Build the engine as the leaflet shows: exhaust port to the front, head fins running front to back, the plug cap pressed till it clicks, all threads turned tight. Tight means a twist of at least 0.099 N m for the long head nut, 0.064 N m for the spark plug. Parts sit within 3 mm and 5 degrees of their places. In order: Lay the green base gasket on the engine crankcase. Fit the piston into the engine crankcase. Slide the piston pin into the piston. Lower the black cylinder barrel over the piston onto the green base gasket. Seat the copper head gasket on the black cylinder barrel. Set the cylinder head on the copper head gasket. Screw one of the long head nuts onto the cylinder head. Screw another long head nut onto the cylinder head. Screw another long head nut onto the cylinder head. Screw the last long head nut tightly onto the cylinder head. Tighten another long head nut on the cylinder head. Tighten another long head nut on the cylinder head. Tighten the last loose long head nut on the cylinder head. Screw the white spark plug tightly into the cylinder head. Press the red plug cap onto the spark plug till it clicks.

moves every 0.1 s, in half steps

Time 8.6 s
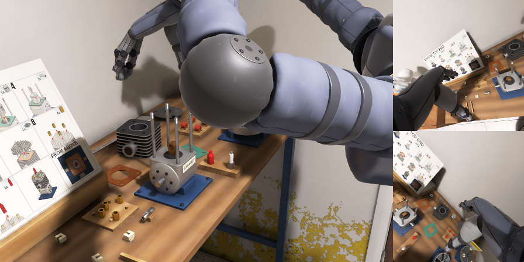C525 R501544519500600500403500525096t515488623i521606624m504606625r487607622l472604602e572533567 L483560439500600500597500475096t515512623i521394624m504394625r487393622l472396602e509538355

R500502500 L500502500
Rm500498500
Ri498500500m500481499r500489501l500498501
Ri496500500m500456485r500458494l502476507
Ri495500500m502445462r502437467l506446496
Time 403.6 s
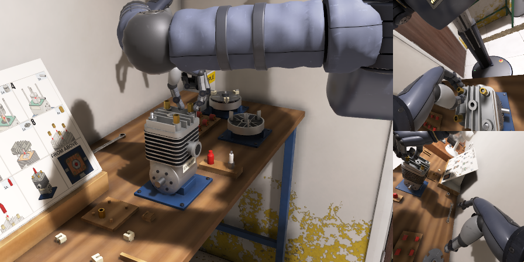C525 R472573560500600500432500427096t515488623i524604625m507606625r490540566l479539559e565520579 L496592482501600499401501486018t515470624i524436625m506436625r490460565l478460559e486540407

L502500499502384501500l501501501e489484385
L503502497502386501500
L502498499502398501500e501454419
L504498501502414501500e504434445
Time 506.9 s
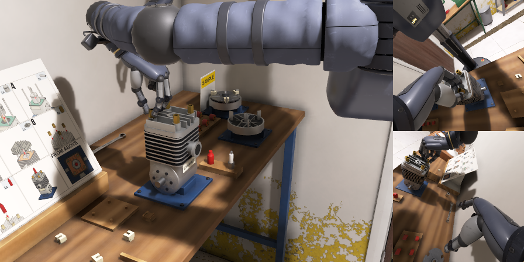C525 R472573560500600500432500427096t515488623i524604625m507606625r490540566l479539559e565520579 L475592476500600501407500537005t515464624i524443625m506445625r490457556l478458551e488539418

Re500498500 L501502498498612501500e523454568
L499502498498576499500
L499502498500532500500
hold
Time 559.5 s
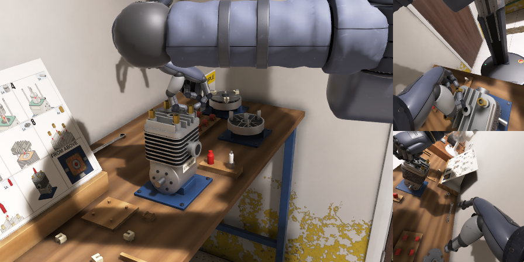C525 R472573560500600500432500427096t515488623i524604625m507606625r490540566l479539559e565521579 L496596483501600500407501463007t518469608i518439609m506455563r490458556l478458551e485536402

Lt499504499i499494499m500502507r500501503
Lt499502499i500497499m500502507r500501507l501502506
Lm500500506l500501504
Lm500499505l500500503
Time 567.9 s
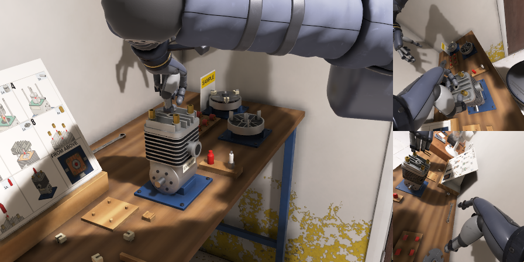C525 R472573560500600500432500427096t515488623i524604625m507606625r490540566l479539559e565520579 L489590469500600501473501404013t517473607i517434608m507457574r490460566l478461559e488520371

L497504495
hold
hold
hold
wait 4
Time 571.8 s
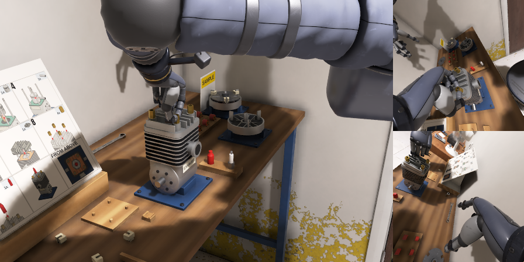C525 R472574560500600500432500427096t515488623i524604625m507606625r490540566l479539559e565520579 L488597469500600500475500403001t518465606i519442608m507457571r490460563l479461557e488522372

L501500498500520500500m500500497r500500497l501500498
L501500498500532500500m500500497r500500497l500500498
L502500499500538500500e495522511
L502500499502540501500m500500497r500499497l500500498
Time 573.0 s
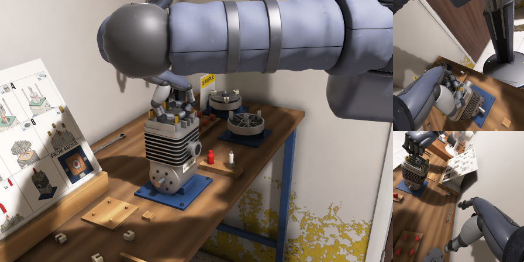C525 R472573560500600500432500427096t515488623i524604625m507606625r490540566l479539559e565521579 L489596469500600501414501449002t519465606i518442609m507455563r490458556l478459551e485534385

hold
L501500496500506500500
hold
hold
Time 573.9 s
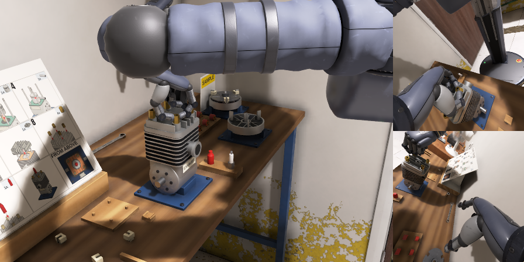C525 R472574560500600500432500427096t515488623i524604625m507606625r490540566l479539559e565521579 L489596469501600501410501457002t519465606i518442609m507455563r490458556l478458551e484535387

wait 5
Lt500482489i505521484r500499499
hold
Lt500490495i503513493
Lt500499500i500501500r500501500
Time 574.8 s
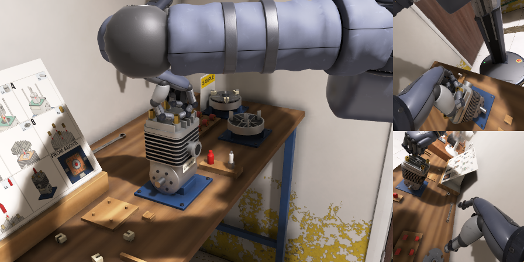C525 R472574560500600500432500427096t515488623i524604625m507606625r490540566l479539559e565521579 L489596469501600501410501457002t518465606i520442609m507455563r490457556l478458551e484535387

Lt500501500i498499500
Lt500503500i496497499
Lt501504500i499496499
Lt500507500i499492499m500501502r500501502l500501501
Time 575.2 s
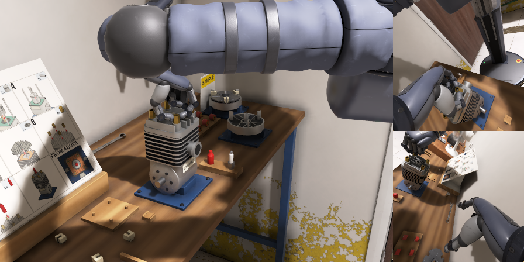C525 R472573560500600500432500427096t515488623i524604625m507606625r490540566l479539559e565521579 L489596469500600501410501456006t518468607i518439609m507455563r490458556l478458551e484534387

Lt499505499m500502506r500501504l500501504
Li499496499m500502507l500501503
Lt499500500m500501507r500501506l501501505
Li500501500m500500506
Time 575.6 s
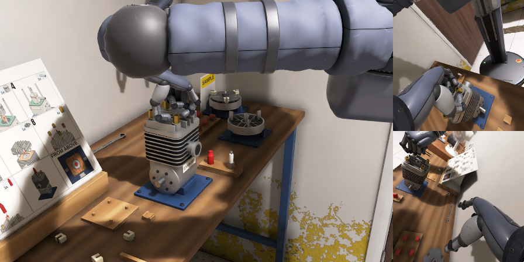C525 R472573560500600500432500427096t515488623i524604625m507606625r490540566l479539559e565521579 L489596469500600501410501456013t517473606i517433608m507457570r490460561l478460555e484534387

L500502500500494500500i500501500r500500504l500500503
L500502500500482500500r500500502l500500502
L500502500500468500500r500500502e503486472
L501502498500450500500
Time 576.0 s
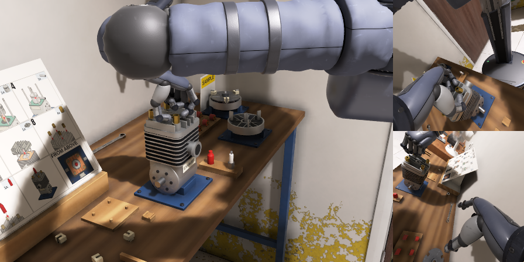C525 R472573560500600500432500427096t515488623i524604625m507606625r490540566l479539559e565521579 L489596469500600500416500445013t517473606i517433608m507457574r490460565l478460559e485534384

Re500498500 L499502498500438500500e509474451
L501502498500436500500l501501501
L500500500500436500500
L500502500500434500500e511454466
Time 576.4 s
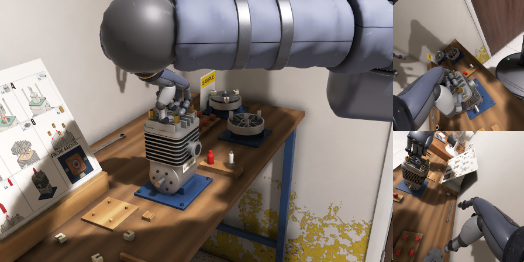C525 R472573560500600500432500427096t515488623i524604625m507606625r490540566l479539559e565521579 L489596469500600500450500413012t517472606i517433608m507457574r490460566l479461560e487528374

L501502498500434500500
L500502500500436500500e513414497
L500502500500442500500
L500500500500456500500
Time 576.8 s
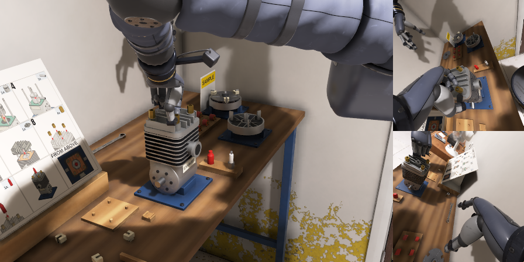C525 R472573560500600500432500427096t515488623i524604625m507606625r490540566l479539559e565520579 L488596468499600500495500400012t517472606i517433608m507457574r490460566l479461560e489513374

L500500500502472501500e510462511
L500502500500486500500
hold
L500502500500500500500
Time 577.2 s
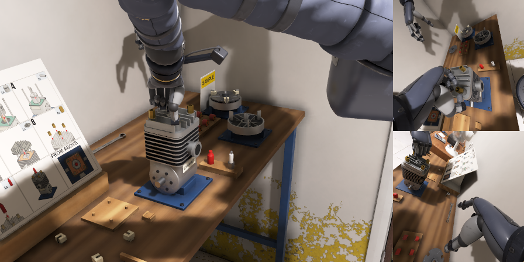C525 R472573560500600500432500427096t515488623i524604625m507606625r490540566l479539559e565521579 L488596468500600500508500400012t517472606i517433608m507457574r490460566l479461560e490508376

hold
hold
Lt500495500i500505500
hold
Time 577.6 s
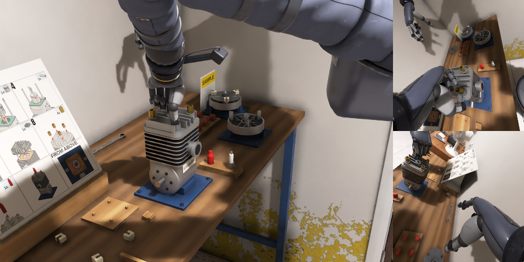C525 R472573560500600500432500427096t515488623i524604625m507606625r490540566l479539559e565521579 L488596468499600500507500400011t517472607i517434608m507457574r490460566l479461560e490508376

Li500505500
Li501505500
Lt500499500i500505500
Lt500498500i500505500
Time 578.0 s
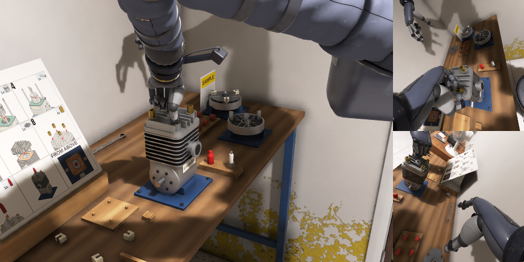C525 R472573560500600500432500427096t515488623i524604625m507606625r490540566l479539559e565521579 L488596468499600500507500400003t517467607i518441608m507457574r490460566l479461560e490508376

Lt500497500i500500499
Lt501499499i501503498
Lt501492495i502510494m500500498r500499498l500499498
Lt502485491i503517490m500500497r500500497l500500497
L500502500500506500500t502482489i504519487m500500497
L501502498500520500500i504518488m500500497r500500497l501500497
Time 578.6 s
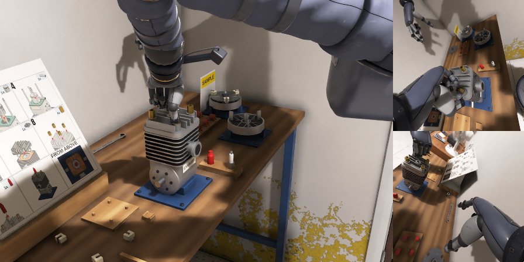C525 R472574560500600500432500427096t515488623i524604625m507606625r490540566l479539559e565521579 L488596469499600500506500400001t518466606i519442608m507457571r490460563l479461557e490509376

L502504499501532498500t502481489i504519487m500500497r500500497
L502504501501536498500m500500497l501499498
L502504501500536500500m500500497r500500497l500500498
L502504501500536500500
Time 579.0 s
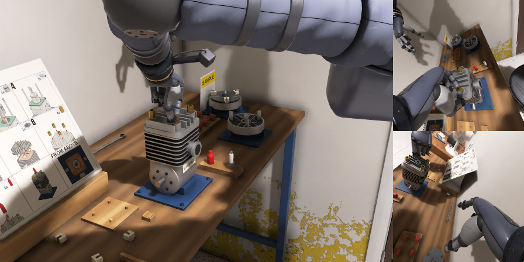C525 R472573560500600500432500427096t515488623i524604625m507606625r490540566l479539559e565521579 L488596469500600501481501402001t520465606i518442608m507457567r491460560l479460554e488519372

L504504501500538500500t500482489m500500497r500499497l500500498
L504504499500538500500
L504504499500538500500e494522513
L504504499500538500500i505520486m500499498r499499499l500499499
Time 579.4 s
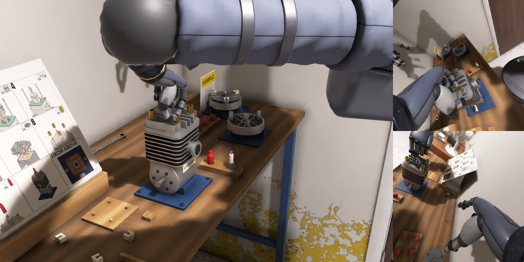C525 R472574560500600500432500427096t515488623i524604625m507606625r490540566l479539559e565520579 L488596469500600501456501410001t521466606i518442608m507457565r491459557l479460552e487527373

L504504499500538500500
L505504497498538501500
L505504497498532501500t498481488m500499499r500499499l500499499
L505504495498518499500
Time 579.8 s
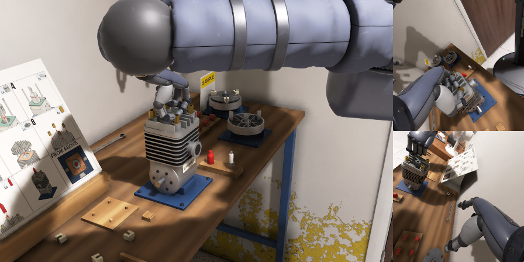C525 R472574560500600500432500427096t515488623i524604625m507606625r490540566l479539559e565520579 L488596470500600501435501424002t520465606i518442609m507455563r490458557l478459552e486531378

hold
hold
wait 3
L506504493499502502500
hold
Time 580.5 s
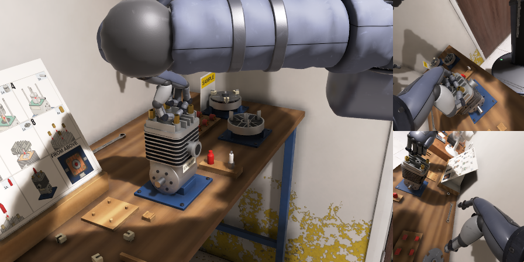C525 R472574560500600500432500427096t515488623i524604625m507606625r490540566l479539559e565520579 L488596470501600501433501426002t519465606i518442609m507455562r490458556l478459551e486532378

hold
Lt500482488r500499500
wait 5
Lt500490495i503512493
Lt500499500i500501500
Lt500502500i499499500
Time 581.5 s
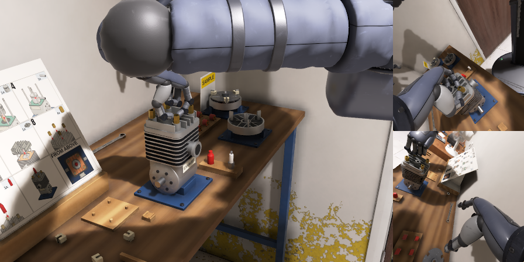C525 R472574561500600500432500427096t515488623i524604625m507606625r490540566l479539559e565520579 L488596470501600501433501426002t517465606i520442609m507455562r490457556l478459551e486532379

Lt501504500i497497499
Lt502505501i499496499
Lt500506500i499492499m500501502r500501502l500501501
Lm500501507r500503503l500501503
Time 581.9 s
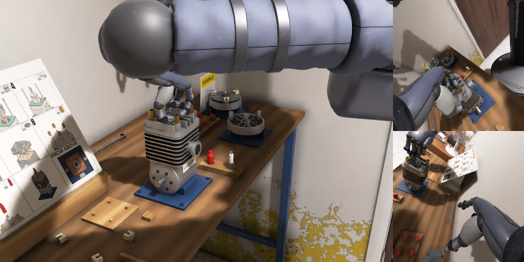C525 R472573560500600500432500427096t515488623i524604625m507606625r490540566l479539559e565520579 L489596469500600501433501426012t518472607i517435608m507455564r490458557l478459552e486532378

Li499496500m500501508r500502506l500501503
Lm499501507r500501504l501501505
Lt500499500i500501500m499500505r500500503
L500500500r500500502l500500503
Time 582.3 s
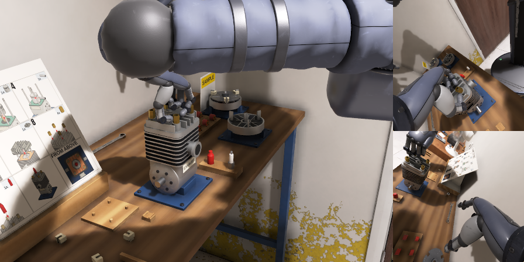C525 R472573560500600500432500427096t515488623i524604625m507606625r490540566l479539559e565520579 L489596469500600501433501426013t518473607i517433608m506457572r490460562l479460557e486532378

L500496500m500500502r500500502l500500502
L499490502500498500500r500500502l500500502
L499482504500496500500r500500502
L497478510500490500500r500500502e501472504
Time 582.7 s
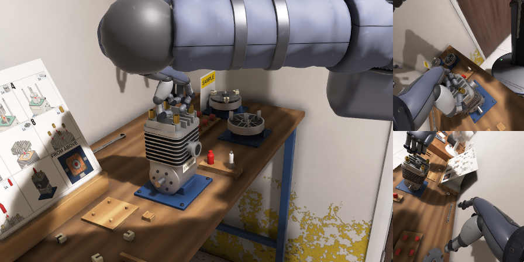C525 R472573560500600500432500427096t515488623i524604625m507606625r490540566l479539559e565520579 L488593470500600501434501425012t518472607i517433608m506457574r490460565l478460559e486530378

L495476519500478500500l500501501e501470504
L491480533500466500500e500470508
L486486546500454500500e500466515
L484496554500444500500e501458527
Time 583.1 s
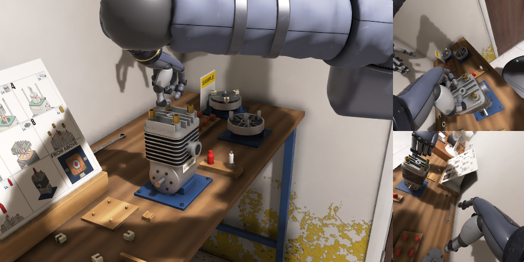C525 R472574560500600500432500427096t515488623i524604625m507606625r490540566l479539559e565520579 L486589477500600500458500409012t518472607i517433608m506457574r490460566l478461560e486524380

L483500557500440500500e504444538
L482502553500444500500e507438545
L486504544500452500500e510438548
L491504533502464501500
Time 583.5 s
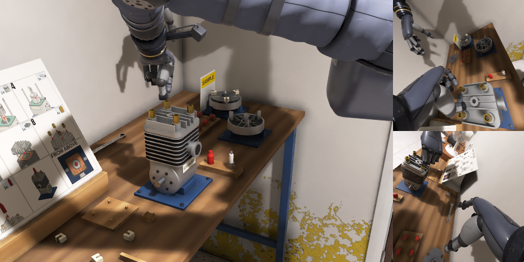C525 R472573560500600500432500427096t515488623i524604625m507606625r490540566l479539559e565520579 L482589488500600500495500400012t518472607i517433608m506457574r490460566l478461560e487513390

L495506519502478501500
L495506509500488500500
hold
hold
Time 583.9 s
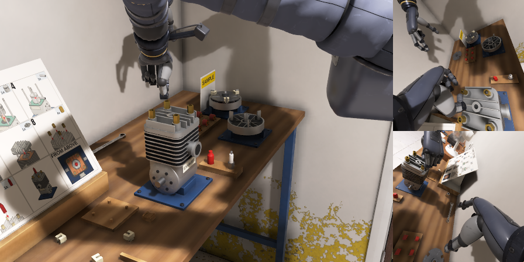C525 R472573560500600500432500427096t515488623i524604625m507606625r490540566l479539559e565520579 L482590490500600500503500400012t518472607i517433608m506457574r490460566l478461560e488509394

hold
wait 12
L502506501499492502500
L502514499499482502500
L502522499499478502500e517458529
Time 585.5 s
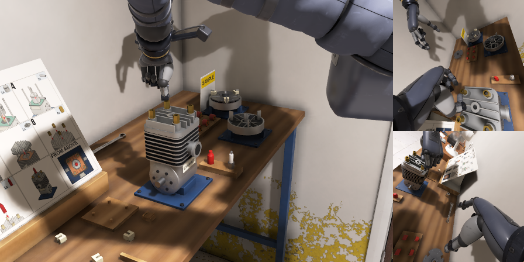C525 R472573560500600500432500427096t515488623i524604625m507606625r490540566l479539559e565520579 L482591490500600500510500400012t518472607i517433608m506457574r490460566l478461560e489504397

L502528501500480500500e515470531
L502526501500488500500e506490518
L501520498e499504504
L499514498
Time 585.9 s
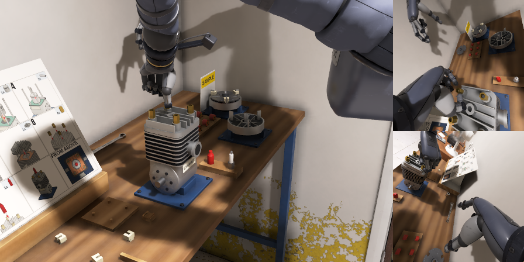C525 R472573560500600500432500427096t515488623i524604625m507606625r490540566l479539559e565521579 L482596490499600500519500402012t518472607i517433608m506457574r490460566l478461560e491502401

hold
hold
hold
L502502501
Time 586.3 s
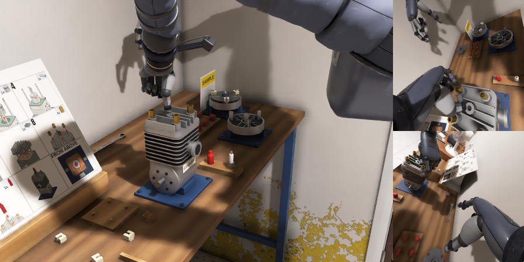C525 R472573560500600500432500427096t515488623i524604625m507606625r490540566l479539559e565521579 L482596490499600500519500402012t518472607i517433608m506457574r490460566l478461560e490503401

hold
Lt500497500i501504500
Lt500495500i501506500
hold
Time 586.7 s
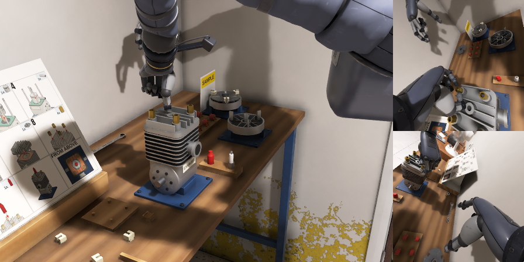C525 R472573560500600500432500427096t515488623i524604625m507606625r490540566l479539559e565521579 L482596490499600500519500402007t518469607i518437608m506457574r490460566l478461560e490503401

Li500506500
Li500506500
Lt500499500i501506500
Lt500498500i500501499
Lt500499498i501504497
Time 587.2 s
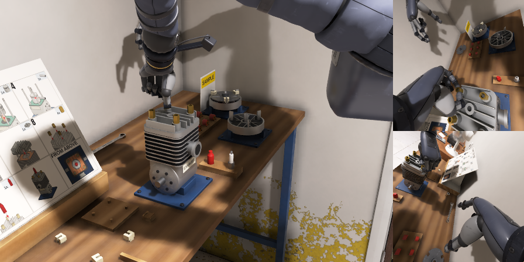C525 R472573560500600500432500427096t515488623i524604625m507606625r490540566l479539559e565521579 L482596490499600500519500402003t518467607i518442609m506457574r490460566l478461560e490503402

Lt501491494i502511493m500500498r500500498l501499498
Lt502484490i504517489m500500497r500500497
L501502498500502500500t502482490i504519487m500500497l501499497
L502502499500514500500i504520487m500500497r500500497e484538469
L502502499501528498500t502482490m500500497r500500497l500500498
